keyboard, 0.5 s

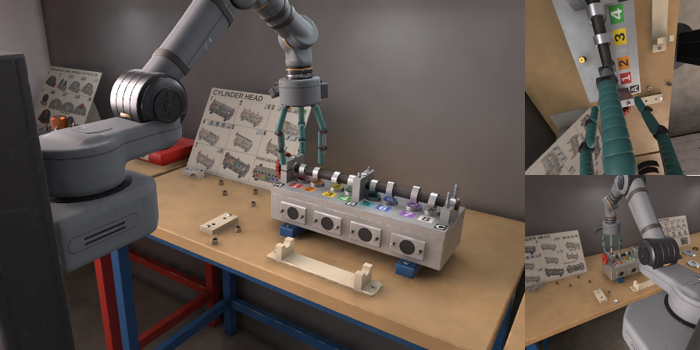R 100 360 1122, 6 100 -3, -10 -2 -100, 93. Base. Camera 1359, 0 34 94, 100 0 0

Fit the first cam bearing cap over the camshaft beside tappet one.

> a1 f3 w1 x11
